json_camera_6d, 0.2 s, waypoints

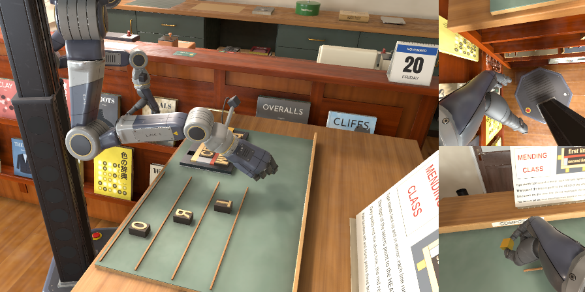R 127 61 1033, 39 43 82, 78 32 -54, 8, tips 15 32 124, 15 65 125, 7 45 63, -10 42 56, -22 41 51. L -295 -81 1409, -51 85 16, -81 -41 -42, 96, tips 15 12 123, 21 -106 124, 4 -106 125, -13 -107 122, -28 -104 102. Base. Camera 645, 3 -86 -51
{"right": {"position": [0.127, 0.061, 1.033], "rotation": [0.493, -0.845, 0.205, 0.778, 0.323, -0.538], "gripper": 0.008, "thumb": [0.015, 0.032, 0.124], "index": [0.015, 0.065, 0.125], "middle": [0.007, 0.045, 0.063], "ring": [-0.010, 0.042, 0.056], "little": [-0.022, 0.041, 0.051]}, "left": {"position": [-0.295, -0.081, 1.409], "rotation": [0.287, 0.342, -0.895, -0.812, -0.409, -0.417], "gripper": 0.096, "thumb": [0.015, 0.012, 0.123], "index": [0.021, -0.106, 0.124], "middle": [0.004, -0.106, 0.125], "ring": [-0.013, -0.107, 0.122], "little": [-0.028, -0.104, 0.102]}, "base": [0.000, 0.000, 0.000]}

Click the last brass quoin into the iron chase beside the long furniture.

{"right": {"position": [0.126, 0.090, 1.048], "rotation": [0.489, -0.848, 0.203, 0.780, 0.322, -0.536], "gripper": 0.000, "thumb": [0.017, 0.049, 0.119], "index": [0.017, 0.049, 0.120], "middle": [0.007, 0.045, 0.063], "ring": [-0.010, 0.042, 0.056], "little": [-0.021, 0.041, 0.051]}, "left": {"position": [-0.295, -0.081, 1.408], "rotation": [0.287, 0.342, -0.895, -0.812, -0.409, -0.417], "gripper": 0.096, "thumb": [0.015, 0.012, 0.123], "index": [0.021, -0.106, 0.124], "middle": [0.004, -0.106, 0.125], "ring": [-0.013, -0.107, 0.122], "little": [-0.028, -0.104, 0.102]}, "base": [0.000, 0.000, 0.000]}
